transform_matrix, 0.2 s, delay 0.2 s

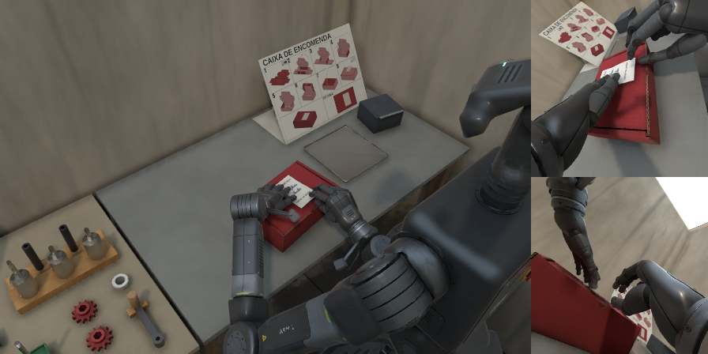R 400 -20 946, 92 -8 -39, 39 9 92, 14, tips 14 32 124, 23 61 125, 6 61 126, -10 40 66, -21 40 59. L 442 91 894, -1 -14 -99, -56 82 -11, 31, tips 55 -104 75, 27 -145 95, 4 -154 101, -18 -147 94, -40 -122 85. Base. Camera -142 593 1838, 55 -44 -71, -63 -78 0
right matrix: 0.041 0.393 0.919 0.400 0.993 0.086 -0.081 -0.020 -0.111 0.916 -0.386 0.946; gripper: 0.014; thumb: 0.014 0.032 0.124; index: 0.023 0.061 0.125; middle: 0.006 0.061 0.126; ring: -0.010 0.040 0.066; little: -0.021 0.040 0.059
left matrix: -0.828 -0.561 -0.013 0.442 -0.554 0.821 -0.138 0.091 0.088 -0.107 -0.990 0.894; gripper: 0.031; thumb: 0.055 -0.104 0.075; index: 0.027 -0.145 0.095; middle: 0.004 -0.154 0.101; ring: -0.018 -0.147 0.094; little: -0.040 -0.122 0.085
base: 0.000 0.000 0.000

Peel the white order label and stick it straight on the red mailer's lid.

right matrix: 0.041 0.394 0.918 0.378 0.993 0.086 -0.081 -0.068 -0.111 0.915 -0.388 0.962; gripper: 0.021; thumb: 0.015 0.028 0.124; index: 0.023 0.065 0.125; middle: 0.006 0.066 0.126
left matrix: -0.825 -0.563 -0.043 0.439 -0.557 0.824 -0.106 0.093 0.096 -0.064 -0.993 0.888; gripper: 0.016; thumb: 0.056 -0.103 0.075; index: 0.027 -0.145 0.096; middle: 0.003 -0.142 0.112; ring: -0.017 -0.144 0.098; little: -0.040 -0.122 0.086
